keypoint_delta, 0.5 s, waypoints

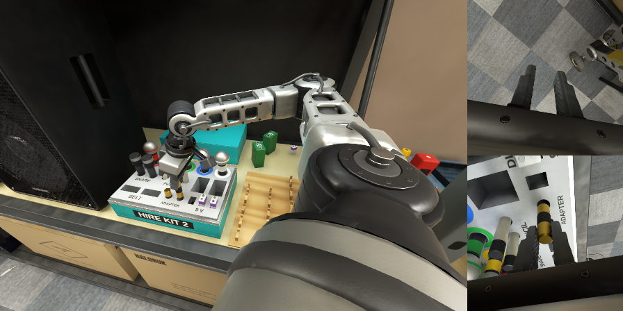R -161 365 363, -26 96 6, -22 0 -98, 18. L -410 291 -328, -7 97 25, 97 0 25, 26. Base. Head -58 37. Camera 1342, 0 60 80, 100 0 0

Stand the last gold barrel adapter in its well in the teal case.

R499505500496500483503500517 L500500500500499500500500500 B500500500 E501500
